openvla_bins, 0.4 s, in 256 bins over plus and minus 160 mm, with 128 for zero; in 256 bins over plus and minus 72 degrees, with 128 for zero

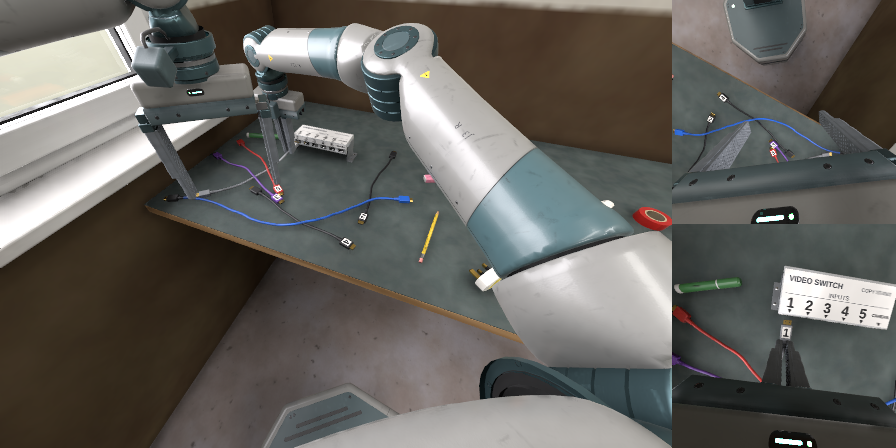R -141 -230 745, 5 57 82, 93 28 -24, 7. L -173 -71 419, 0 67 74, -96 21 -19, 128. Camera 1252, 0 -67 -75

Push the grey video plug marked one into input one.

131 125 133 129 128 128 0 128 128 128 128 128 128 255
